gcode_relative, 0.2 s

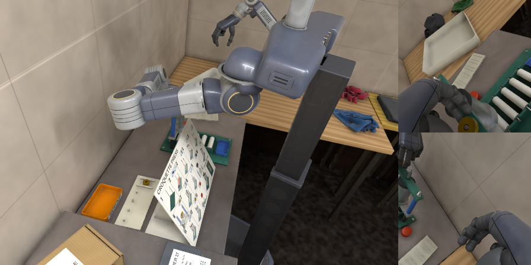R 422 -404 1238, 0 0 -100, 71 71 0, 42, tips 15 18 125, 24 76 125, 7 75 125, -10 41 66, -22 39 59. L 428 -8 1049, -1 0 -100, -4 100 0, 41, tips 15 -19 124, 24 -75 125, 6 -74 125, -10 -40 65, -21 -40 59. Base. Camera -123 825 1744, 34 -69 -63, -85 -52 10

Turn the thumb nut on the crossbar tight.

T1 G91 G1 X0.0 Y0.0 Z0.0 A0.0 B0.0 C0.0 S42.6
T2 G91 G1 X-4.6 Y5.9 Z-0.5 A-0.1 B-0.4 C0.3 S40.9
T2 M100 (middle) 1.0 0.1 0.0
